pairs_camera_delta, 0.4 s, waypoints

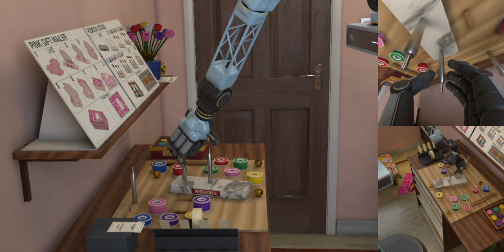R -13 95 1794, -34 73 59, -76 17 -63, 27, tips 0 -26 176, 30 24 178, 0 24 178, -30 24 178. Camera 680, -4 -97 -25

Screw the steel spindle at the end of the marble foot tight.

position x=-4 y=-3 z=+3 rotation rx=-12.8 ry=-14.5 rz=-20.1 grip=+1 thumb thumb_x=+0 thumb_y=-1 thumb_z=+0 index index_x=+0 index_y=+0 index_z=+0 middle middle_x=+0 middle_y=+1 middle_z=+0 ring ring_x=+0 ring_y=+0 ring_z=+0
